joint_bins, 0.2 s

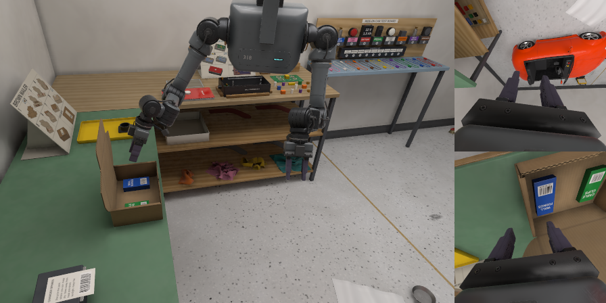R joints 4 29 -4 105 67 -99 13, 456 -496 937, 26 -33 -91, 93 33 14, 66. L joints 16 4 -18 105 -17 -94 34, 559 126 971, 46 2 -89, 1 100 3, 44. Torso joints 485. Base. Camera 1406 -97 1632, -83 -2 -56, -6 100 5

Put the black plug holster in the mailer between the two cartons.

100 129 146 149 131 130 121 179 128 128 127 128 128 128 128 119 128 128 128 128
